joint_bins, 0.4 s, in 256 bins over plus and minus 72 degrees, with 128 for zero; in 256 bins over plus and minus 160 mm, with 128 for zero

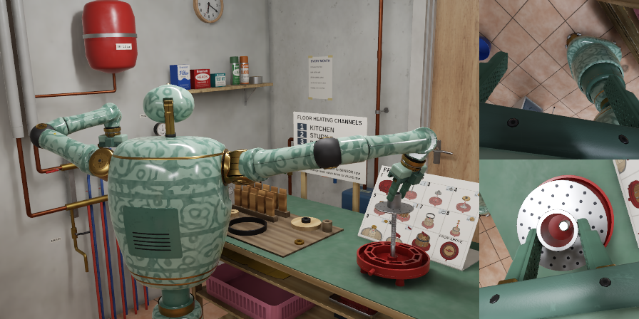R joints 66 122 -73 58 -90 120 -144, 105 -728 266, 31 28 -91, 69 -73 1, 41. L joints 156 73 -132 117 153 -122 81, 361 376 295, 0 0 -100, 0 -100 0, 110. Torso joints 382. Base. Camera -1390 -565 714, 95 22 -21, 22 -98 -3

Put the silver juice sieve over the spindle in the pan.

147 125 103 133 134 107 136 73 128 128 128 128 128 128 128 255 128 128 128 128
